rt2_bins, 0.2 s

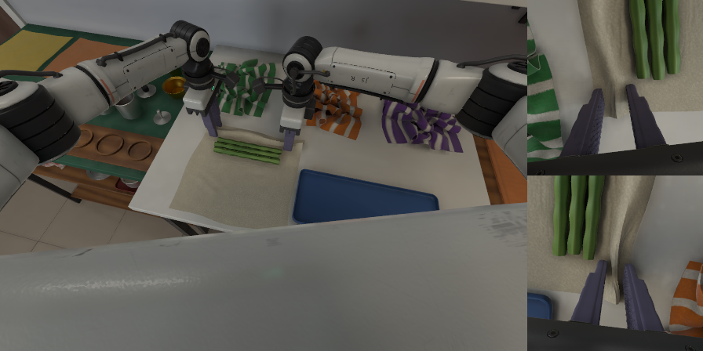R 510 -119 803, 1 0 -100, 94 -33 1, 22. L 586 92 803, 0 0 -100, -94 33 0, 29. Base. Head -6 62. Camera 133 -7 1327, 47 -5 -88, -10 -99 0

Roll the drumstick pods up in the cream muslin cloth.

0 126 128 127 128 128 128 222 126 129 128 127 128 128 217 128 128 128 128 128
